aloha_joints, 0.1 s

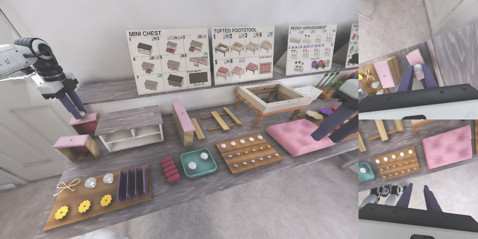R joints 117 79 -96 103 -80 108 -146, 385 -441 213, 1 0 -100, -15 -99 0, 38. L joints 102 46 -101 49 -82 93 98, 576 452 145, 0 0 -100, 100 9 0, 29. Torso joints 295. Base. Head 0 42. Camera 153 0 491, 74 0 -67, 0 -100 0
[1.777, 0.795, -1.768, 0.859, -1.432, 1.630, 1.713, 0.23, 2.045, 1.385, -1.680, 1.800, -1.405, 1.893, -2.555, 0.30, 0.295, 0.000, 0.000, 0.000, 0.002, 0.734]

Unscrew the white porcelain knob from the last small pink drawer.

[1.772, 0.801, -1.773, 0.873, -1.432, 1.613, 2.191, 0.00, 2.044, 1.382, -1.681, 1.798, -1.405, 1.892, -2.555, 0.30, 0.294, 0.000, 0.000, 0.000, 0.001, 0.734]
